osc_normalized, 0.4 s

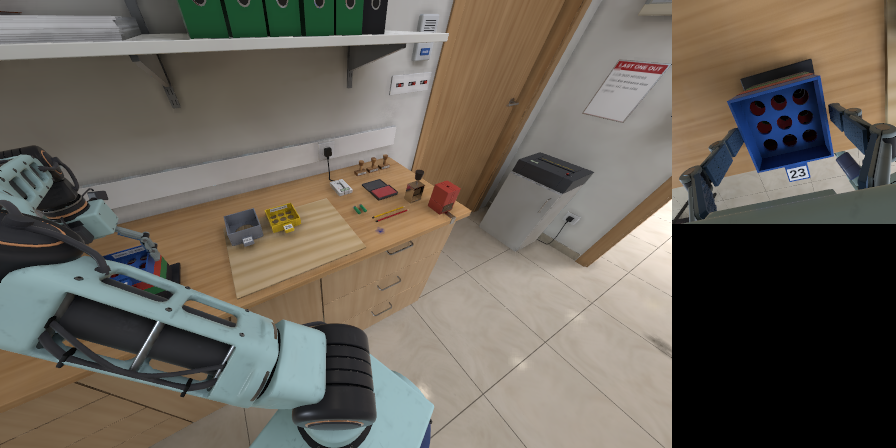R 624 126 124, 0 0 -100, -42 -91 0, 125. Base. Camera -28 70 597, 46 -58 -67, -78 -62 0

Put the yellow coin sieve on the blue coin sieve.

[-0.046, -0.297, 0.222, 0.000, 0.000, 0.000, -0.81, 0.000, 0.000, 0.000]
